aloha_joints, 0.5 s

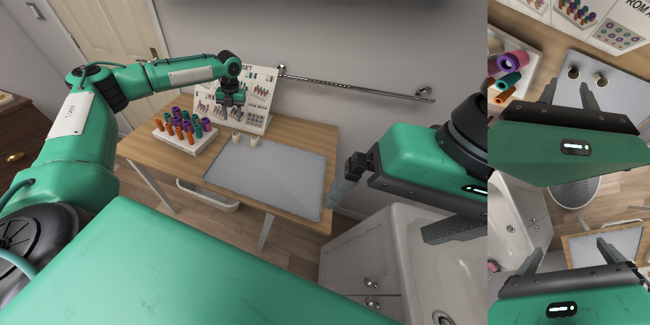R joints 119 34 -69 136 -47 96 -71, 269 -104 348, 0 1 -100, 0 100 1, 110. L joints 94 47 -94 87 93 -89 -128, 658 304 135, 0 0 -100, 20 -98 0, 47. Torso joints 612. Camera 126 30 557, 58 24 -77, 38 -92 0
[1.643, 0.813, -1.643, 1.519, 1.618, -1.551, -2.232, 0.43, 2.070, 0.593, -1.205, 2.366, -0.826, 1.677, -1.244, 1.00, 0.612]

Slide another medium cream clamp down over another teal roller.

[1.578, 0.632, -1.666, 1.504, 1.583, -1.472, -2.113, 0.43, 2.069, 0.592, -1.207, 2.370, -0.828, 1.674, -1.241, 1.00, 0.613]
